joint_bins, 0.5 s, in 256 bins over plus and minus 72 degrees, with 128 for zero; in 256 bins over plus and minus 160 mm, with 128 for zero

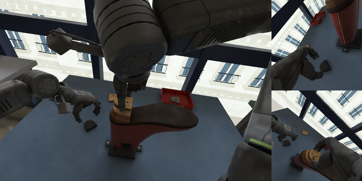R joints -10 141 58 131 107 -91 116, 369 -203 249, 0 0 -100, 74 -67 0, 39, tips 15 18 124, 24 71 126, 6 73 125, -10 43 56, -22 42 51. L joints 100 7 -89 74 100 -55 -18, 524 -136 64, 0 1 -100, -13 99 1, 53, tips 15 -13 124, 24 -80 125, 6 -81 125, -10 -40 66, -21 -39 59. Torso joints 172. Base. Camera 158 -56 484, 59 -52 -61, -59 -80 11

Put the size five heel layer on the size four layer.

127 128 127 130 127 129 130 64 128 128 128 128 128 128 128 128 128 128 128 128 128 128 128 128 128 128 128 128 128 128 140 128 128 128 128 128 128 128 128 128 128 128 128 128 128 128 128 128 128 128
